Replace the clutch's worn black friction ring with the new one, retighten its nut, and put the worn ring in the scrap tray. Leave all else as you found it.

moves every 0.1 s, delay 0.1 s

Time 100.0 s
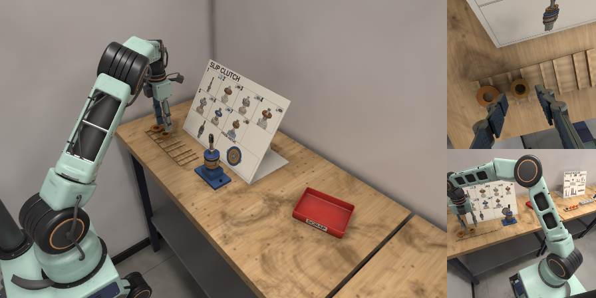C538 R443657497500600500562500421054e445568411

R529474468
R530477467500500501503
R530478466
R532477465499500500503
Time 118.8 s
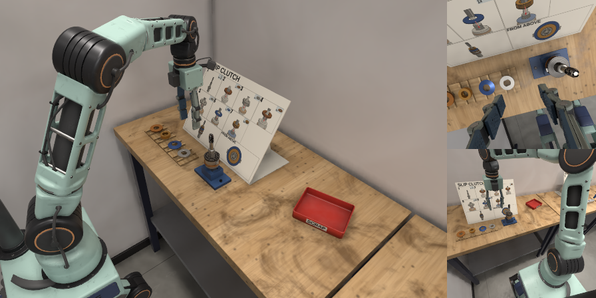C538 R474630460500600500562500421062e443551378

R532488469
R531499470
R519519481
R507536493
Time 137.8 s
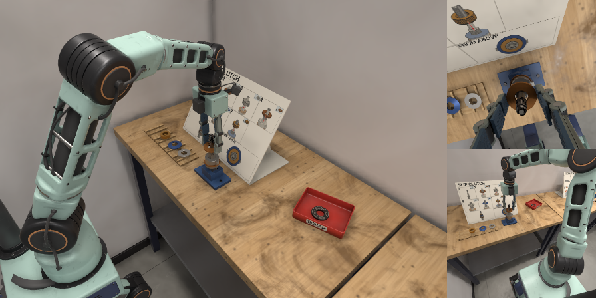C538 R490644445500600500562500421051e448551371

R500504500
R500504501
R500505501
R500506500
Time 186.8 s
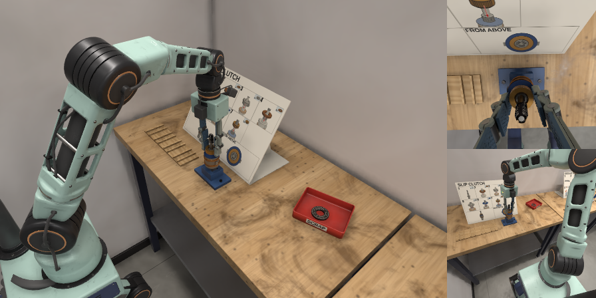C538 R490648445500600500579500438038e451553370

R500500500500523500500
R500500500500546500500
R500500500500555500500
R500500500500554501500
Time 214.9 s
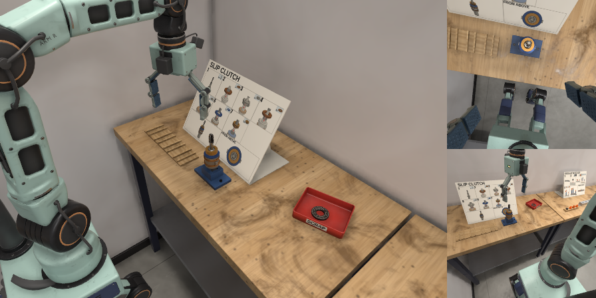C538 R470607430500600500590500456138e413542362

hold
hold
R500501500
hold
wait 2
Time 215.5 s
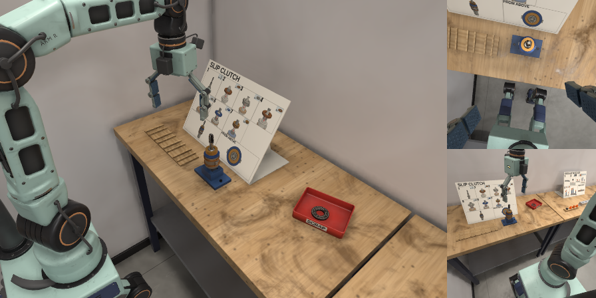C538 R470607430500600500590500456138e414542363

hold
hold
hold
hold
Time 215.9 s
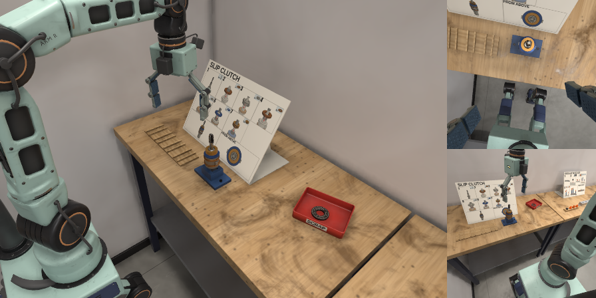C538 R470607430500600500590500456138e414542363

hold
hold
hold
hold
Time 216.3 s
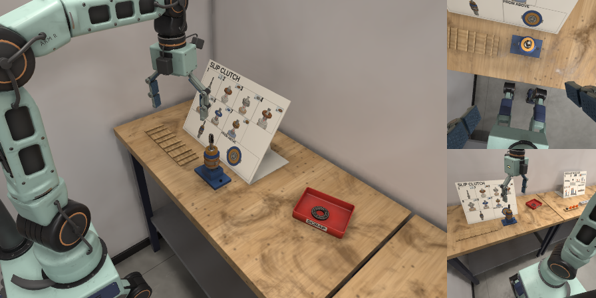C538 R470607430500600500590500456138e414542363

done
